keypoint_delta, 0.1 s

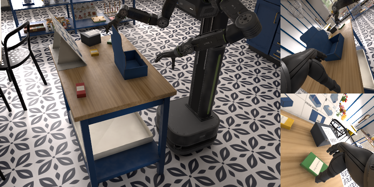R -211 794 1889, 0 100 0, -96 0 27, 75, tips 13 -4 105, 18 83 105, 4 83 105, -11 84 102, -23 82 89. L 147 734 1300, -21 97 10, 84 23 -50, 81, tips 13 10 103, 18 -89 104, 3 -89 105, -11 -90 102, -24 -88 86. Base. Camera 1651, 0 59 81, 100 0 0

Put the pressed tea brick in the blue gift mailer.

R500509500499499500500499502t500500500i500500500m500500500r500500500l500501500 L500500500t500500500i500500500m500500500r500500500l500500500 B500500500
